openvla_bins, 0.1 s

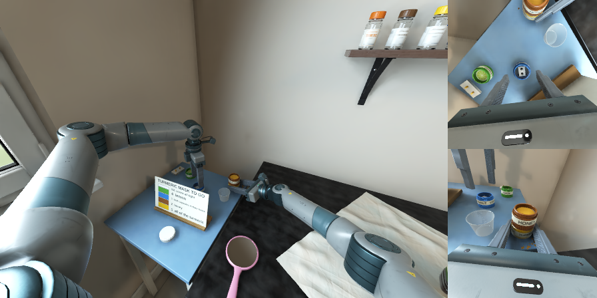R 53 184 868, -71 -2 70, 66 -38 65, 57. L -127 146 806, 0 86 51, 48 44 -76, 76. Base. Camera 617, 0 -86 -51

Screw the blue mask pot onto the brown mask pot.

128 128 128 128 128 128 92 128 128 128 128 128 128 152 128 128 128
